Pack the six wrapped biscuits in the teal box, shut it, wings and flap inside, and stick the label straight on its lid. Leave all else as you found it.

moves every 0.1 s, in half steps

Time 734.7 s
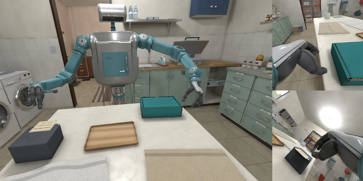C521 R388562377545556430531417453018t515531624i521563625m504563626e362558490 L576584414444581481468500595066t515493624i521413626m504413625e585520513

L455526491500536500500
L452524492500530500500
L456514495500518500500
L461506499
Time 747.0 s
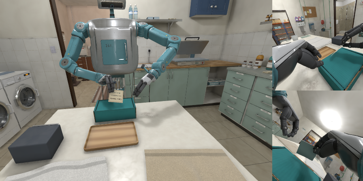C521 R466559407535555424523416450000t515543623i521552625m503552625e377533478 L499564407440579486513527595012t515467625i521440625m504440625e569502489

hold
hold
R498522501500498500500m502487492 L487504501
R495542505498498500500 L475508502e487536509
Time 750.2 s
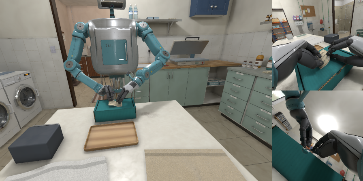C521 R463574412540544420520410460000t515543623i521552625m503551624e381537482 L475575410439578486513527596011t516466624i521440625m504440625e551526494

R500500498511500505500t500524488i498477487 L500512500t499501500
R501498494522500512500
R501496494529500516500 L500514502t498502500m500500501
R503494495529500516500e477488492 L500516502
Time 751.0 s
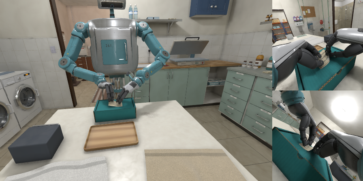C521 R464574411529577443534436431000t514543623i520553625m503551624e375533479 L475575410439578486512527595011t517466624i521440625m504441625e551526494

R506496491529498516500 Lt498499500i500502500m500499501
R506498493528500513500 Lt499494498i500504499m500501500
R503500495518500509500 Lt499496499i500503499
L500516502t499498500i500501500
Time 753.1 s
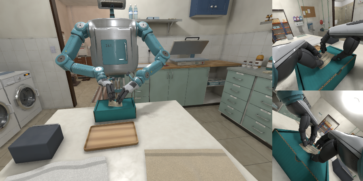C521 R464573410523587455539450423033t516520624i521568625m504568626e375528472 L475575410439578486513527595010t516466624i521440625m504441625e551526494

R500502498t500499501
R500500498t500500501
Rt500501500 Lt496507501m499493503
R500500498t500502500
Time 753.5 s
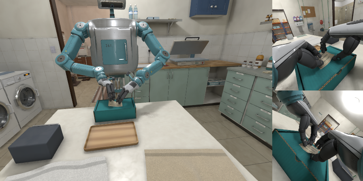C521 R464573411523587456539450423032t515521625i521568625m504568626e375528472 L475575410439578486512527595011t516466624i521440625m504441625e551526494

Lt496508501
R500498498t500503500
R498498500 Lt496508501
R496498501t499502500
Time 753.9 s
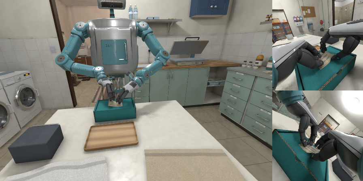C521 R464572411523587456539450423029t516524625i521568625m504568626e375528472 L475575410439578486512527595011t516466624i521440625m504440625e551526494

R493500502
R493500504 Lt495508501m500493503
R490500508
R483496510
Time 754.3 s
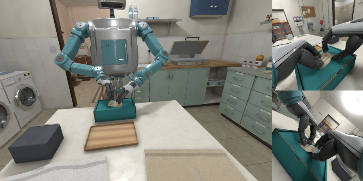C521 R463572412523587456539450423028t515525625i521568625m504568626e373527473 L475575410439578486512527595012t516466624i521440625m504439626e551526494

R478494513 Lm499494502
R478494515
R481496512 Lm499495502
hold
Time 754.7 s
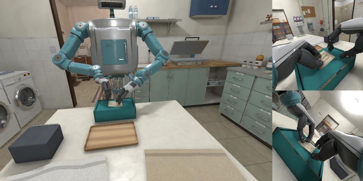C521 R458571415523587455539450423028t515525625i521568625m504568626e368527474 L475575410439578486512527595013t515466624i521440625m504437626e551526494

Lm500497502
hold
Lt495509502m500498501
hold
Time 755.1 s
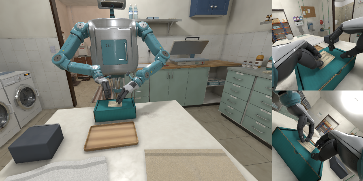C521 R458571415523587456539450423028t515525625i521568625m504568626e368527475 L475575410439578486512527595013t515466624i521440625m504438626e551526494

Lm499498501
Lm499499501
hold
R500502498 Lt495509501m499500500
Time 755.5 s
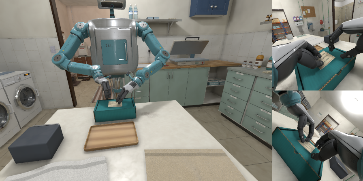C521 R458571415523587456539450423028t515525625i521568625m504568626e368527474 L475575410439578486513527595013t515467625i521440625m504438626e551526494

Lm500501500
hold
Lm500501499
R496500499t500498500i500502500m500502500 L501516504m500501499
R473490500500500498500t500493500i500508500m500508500 L497502505m500502499
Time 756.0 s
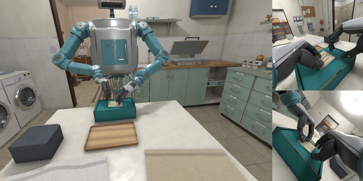C521 R457571415523587456539450423030t515524625i521569625m504569626e368527475 L475575410439578486513527596013t515467624i521440625m504438626e551526494

R448482501501500496500t500492500i500508500m500508500 L489488503
R435476504500500494500 L475488500
R435476506500500492500 L466496498t499502500
R435476504500500492500 L474508496t503494499
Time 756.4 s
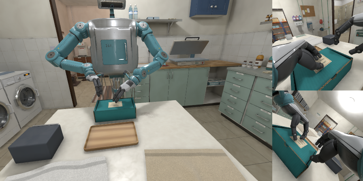C521 R444565416527585456537448423044t515517625i521577625m504576626e356522478 L470573410440579487513526596019t511474625i521440625m504440625e548528494

R435476504500502494500 L490518498t504493499
R435476504501502494500 L498518500t503494499
R435476504501500494500 L500514502t501497500
R435476502500500494500 L500512502t500498500
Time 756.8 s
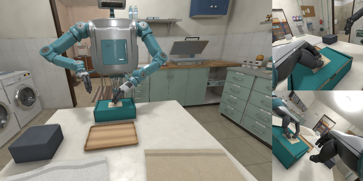C521 R431560417530584456534447422045t515517625i521577625m504576626e344514484 L469575410439578486513527596012t516466624i521440625m504440625e546528494

R435478504500500494500 Lt499499500
R435478504500500494500 L500498498
R439478503500500494500 L501486494m500500501
R463486501 L503484480t499501500
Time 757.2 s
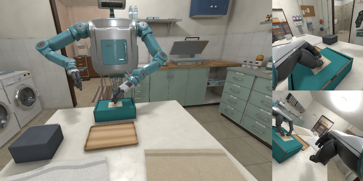C521 R418555418534583455531445422045t515517625i521577625m504576626e334505490 L469573409440579487513526596011t515466624i521440625m504440625e547528493

R487496501 L504494468
R498500500 L505508472
L503516486
L500516498
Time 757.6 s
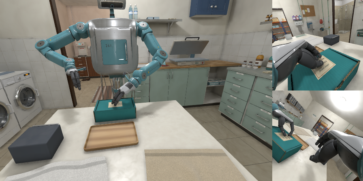C521 R417555418534583455531445422045t515517625i521577625m504576626e333504491 L470575404439578486513526596011t515466624i521440625m504440625e545525489

L500512500
L500514502m500499500
L500512502
L498498501t499501500
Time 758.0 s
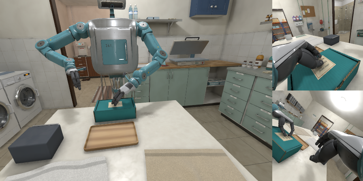C521 R417555418534583455531445422045t515517625i521577625m504576626e333504491 L470575404439578486513527596011t516466624i521440625m504440625e545525489

L492486500
L474486498m500499501
L464494495
L472510497
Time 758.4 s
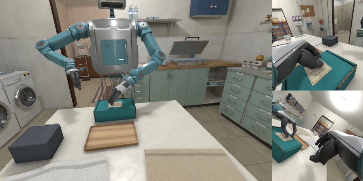C521 R417555418534583455531445422045t515517625i521577625m504576626e333504491 L465573404440579487513526596012t515467624i521440625m504439626e542526488

L486518499m500501500
L496516501
L500512500
hold
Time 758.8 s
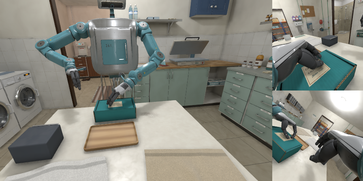C521 R417555419534583455531445423045t515517625i521577625m504576626e333504491 L464575403439578486513527596012t516466624i521440625m504440625e540527488

hold
L501498504
L500488510
L497486522
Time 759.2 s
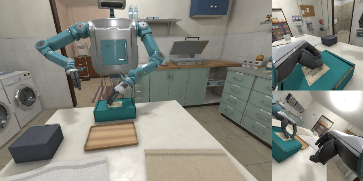C521 R417555418534583455531445422045t515517625i521577625m504576626e333504491 L463573405440579487513526596012t515467624i521440625m504440626e540528489

L497494530
L498510526
L499518512
L500518502
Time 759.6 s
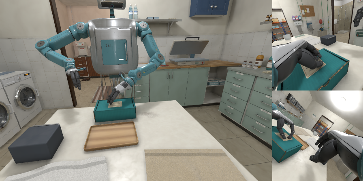C521 R417555418534583455531445422045t515517625i521577625m504576626e333504491 L463575409440578486513526596011t515467624i521440625m504440625e541531493

L500512500
L500512502m500499500
L500514502
hold
Lt499501501m500499501
hold
Lt498502501
Lm499499501
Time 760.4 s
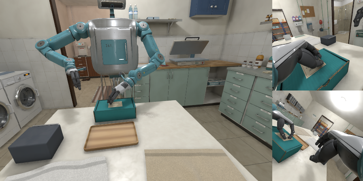C521 R417555419534583455531445422045t515517625i521577625m504576626e333504491 L463575409439578486513527595010t516465624i521440625m505440625e541531493

L501498502t498509501i500494500m499493501
L507474504t497517500i500489500m499486501
L526456513t498524499i500485500m500481500
L555454526t500513499m500489499
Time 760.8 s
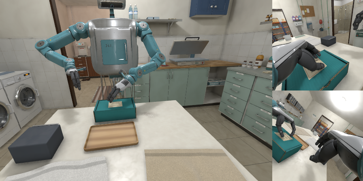C521 R417555418534583455531445422045t515517625i521577625m504576626e333504491 L465570410440579486513526596037t514480625i521430625m504427626e544530494

L577466538t501504500e582472535
L587474540t501498500m500501500e587464538
L586478542i500499500e582460541
L586480542e580454543
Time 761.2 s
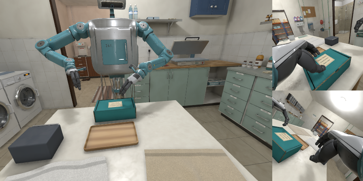C521 R417555418534583455531445422045t515517625i521577625m504576626e333504491 L483564418440579486512526596046t515484624i521424625m504423625e561524503

L586478542e576446544
L586478542e572438543
L588478543
L589478541
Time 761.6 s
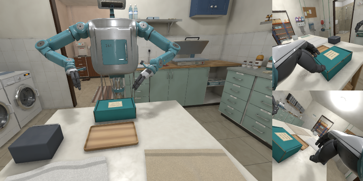C521 R417555418534583455531445422045t515517625i521577625m504576626e333504491 L501560427440579486513526596045t515484624i521423625m504423625e576511512

L568484532
L533492516
hold
L498500500500500500500
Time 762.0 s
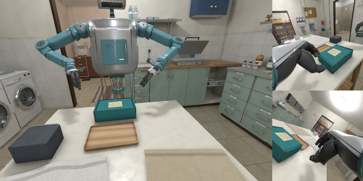C521 R417555418534583455531445422045t515517625i521577625m504576626e333504491 L510558431440579486513526596045t515484624i521423625m504423625e582503516

hold
L500500500
hold
hold
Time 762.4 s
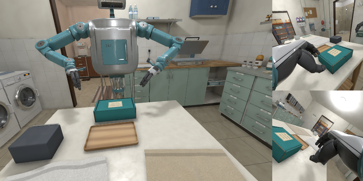C521 R417555418534583455531445422045t515517625i521577625m504576626e333504491 L510557431440579486512526596045t515484624i521423625m504423625e582503516

hold
hold
hold
hold
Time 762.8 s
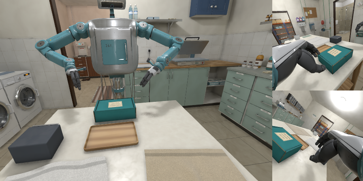C521 R417555418534583455531445422045t515517625i521577625m504576626e333504491 L510558431440579486512526596045t515484624i521423625m504423625e582503516

done
